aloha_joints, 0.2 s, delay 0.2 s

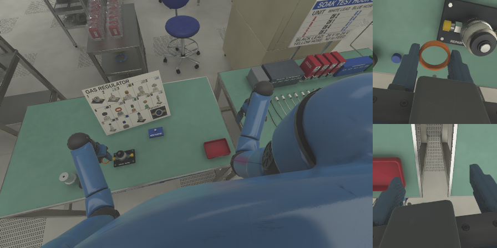R joints 43 11 100 0 -111 -43, 385 -496 177, 0 0 -100, 0 -100 0, 94. L joints 7 8 91 0 -99 -17, 481 266 106, -1 -1 -100, -17 -98 1, 43. Torso joints 828. Base. Camera 91 -25 916, 45 -19 -87, -39 -92 0
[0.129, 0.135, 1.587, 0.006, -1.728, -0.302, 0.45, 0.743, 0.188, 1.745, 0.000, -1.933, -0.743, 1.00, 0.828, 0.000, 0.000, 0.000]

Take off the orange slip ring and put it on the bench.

[0.304, 0.158, 1.383, 0.000, -1.544, -0.477, 0.35, 0.742, 0.187, 1.745, 0.000, -1.933, -0.742, 1.00, 0.828, 0.000, 0.000, 0.000]
